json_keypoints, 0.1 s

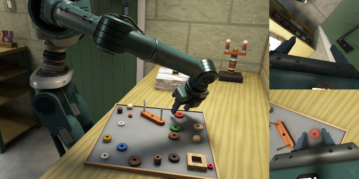R 481 -340 41, -14 48 -87, 96 29 0, 47. L 330 350 305, 0 0 -100, 0 100 0, 110. Base. Camera 220 -1041 436, 11 91 -40, 99 -12 1
{"right": {"points": [497.4, -397.2, 145.1, 448.5, -349.4, 41.0, 512.7, -330.1, 41.3]}, "left": {"points": [330.0, 350.1, 425.0, 330.0, 415.1, 305.0, 330.1, 285.1, 305.0]}, "base": [0.0, 0.0, 0.000]}

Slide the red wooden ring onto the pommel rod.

{"right": {"points": [496.6, -397.1, 141.1, 447.6, -349.3, 37.0, 511.7, -330.0, 37.2]}, "left": {"points": [329.9, 350.1, 425.1, 329.9, 415.1, 305.1, 330.1, 285.1, 305.1]}, "base": [-0.2, -0.1, 0.000]}
